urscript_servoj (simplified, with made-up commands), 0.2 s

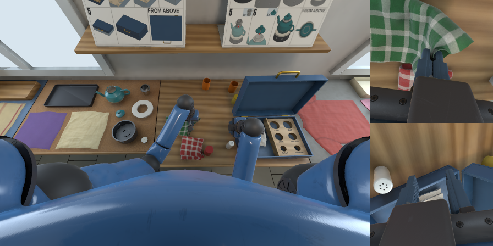R joints 11 -14 137 4 -98 -99, 406 -259 131, 42 0 -91, 91 0 42, 44. L joints -31 14 100 7 -106 28, 459 -40 83, 5 -17 -98, -9 -98 16, 6. Torso joints 692. Base. Head 0 63. Camera 93 0 798, 45 0 -89, 0 -100 0
right: servoj([0.1848, -0.2461, 2.3824, 0.0772, -1.7072, -1.7269])
right: rq_move(136)
left: servoj([-0.5351, 0.2358, 1.7394, 0.1242, -1.8427, 0.4861])
left: rq_move(238)
set_torso([0.692])
set_base([0.000, 0.000, 0.0000])
set_head([0.0018, 1.0990])

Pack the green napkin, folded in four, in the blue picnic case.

left: servoj([-0.4821, 0.2031, 1.7968, 0.1668, -1.8434, 0.4498])
left: rq_move(237)
